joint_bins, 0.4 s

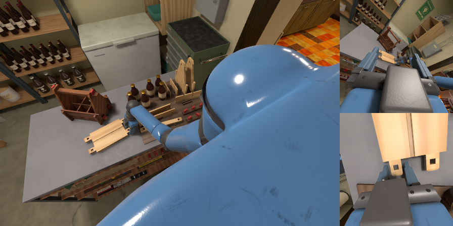R joints 2 18 66 20 -82 -83, 558 -161 22, 7 34 -94, 98 -21 0, 43. L joints 80 -6 143 100 -109 -10, 313 343 444, 86 -50 -13, -36 -76 53, 94. Torso joints 826. Base. Camera 78 -50 878, 37 -39 -84, -72 -69 0

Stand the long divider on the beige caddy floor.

137 119 172 125 95 131 77 129 128 128 129 128 128 255 128 128 128 128
